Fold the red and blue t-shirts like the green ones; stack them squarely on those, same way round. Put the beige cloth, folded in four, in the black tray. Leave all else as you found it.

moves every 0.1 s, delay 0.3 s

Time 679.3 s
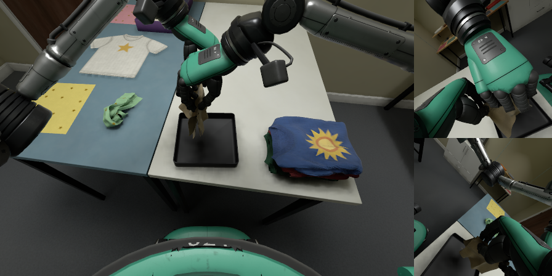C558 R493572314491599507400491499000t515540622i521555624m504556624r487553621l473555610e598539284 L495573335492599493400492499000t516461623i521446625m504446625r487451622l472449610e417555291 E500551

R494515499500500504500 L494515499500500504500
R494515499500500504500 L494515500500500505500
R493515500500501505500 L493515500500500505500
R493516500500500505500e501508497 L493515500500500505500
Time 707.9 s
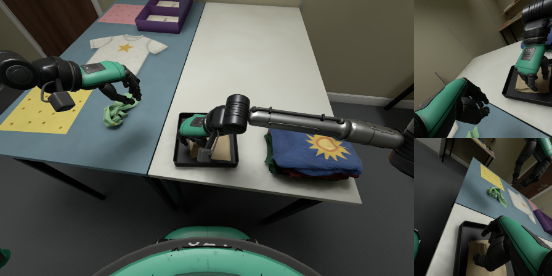C558 R488616314499600501412499547026t515519624i515575625m506544575r490541566l479539560e592561280 L448586334519597518431526432003t515462624i521444626m504444625r487443621l472442609e374549241 E500551

hold
hold
hold
R500493500500501501500t500494500i500506500 L500499500500499500500t500505500i500495499m500494500r500495500l500495500
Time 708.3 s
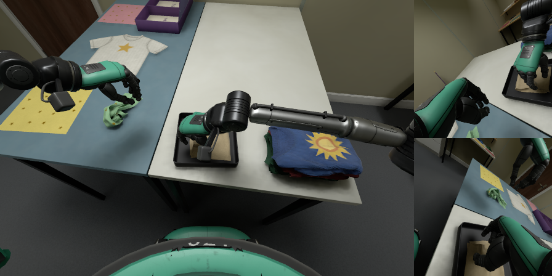C558 R488614314499600501412499547026t515519624i515575625m506544575r490541566l479539560e592561281 L448586334519597518431526432003t515462624i521444626m504444625r487443621l472442609e374549241 E500551

R501486500t500489500i500511500 L499498500t500511500i500488500m500489500r500489500l500493500
R502481501501501502500t500484500i500516500 L499497500t500516500i500484500m500489499l500488500
R502480501502501503500t500482500i500517500 L499497500501500499500t500518500i500482500m500485500r500488500l500483500
R503479502502502503500t501484500i500516499 L498497501501499499500t500518500i500483500m500483500r500485500l500484500
R504477503502502503500t500485498i500514498e508490499 L498497501t500518500i500483500m500481501r500480500l500480499
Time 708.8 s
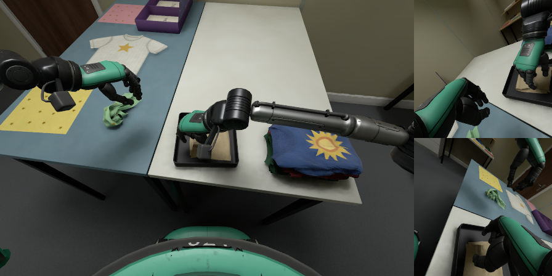C558 R488611314499600501412499548034t515514624i515581625m506544575r490541566l479539560e592560281 L448586334519597518432526432013t515467624i521440625m504439625r487439621l472438609e374549241 E500551

R505476503502502504500e508488499 L498497501501499500500t500518500i500483500m500480500r501483501l501482497
R506475504502503504500t500495499 L498497500501499499500t501516501i500482500m500481500r500481500l501484495
R510475506503504504500 L498497500501499499500t501515499i500484498m500481499r500480500l500487494
R514474507503504505500 L498495501501499499500t500512498i500490498
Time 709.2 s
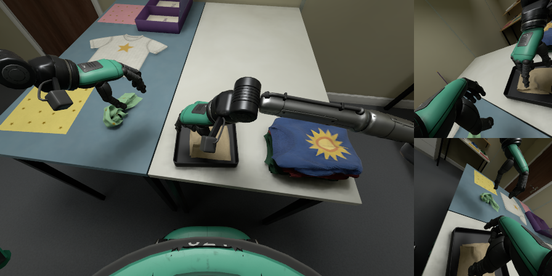C558 R489601315494600504413493550068t515491624i515604624m506544575r490541566l479539560e596556280 L447585335519596519433527431062t515492625i521414626m504416626r487417622l471412609e373547241 E500551

R518475509503504505500 L498496501501499499500i500495499r500492499l499493496
R521475510503505505500 L498496500501499499500i500497500
R524476512504505505500 L498496500501499499500
R526479512504505505500 L498496501501499499500l500498499
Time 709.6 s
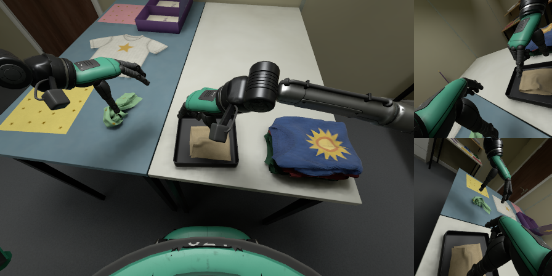C558 R493592317489599508416486553072t515488623i515606624m506544575r490541566l479539560e601553278 L447584335520596521434529431096t515508624i521397625m504396625r487396622l472398604e373546240 E500551

R527482512503505505500 L498496501502499499500
R526484512503505505500 L498496501502499499500
R526486511503505504500 L498496501501499499500
R526488510503505504500 L497496501501499499500
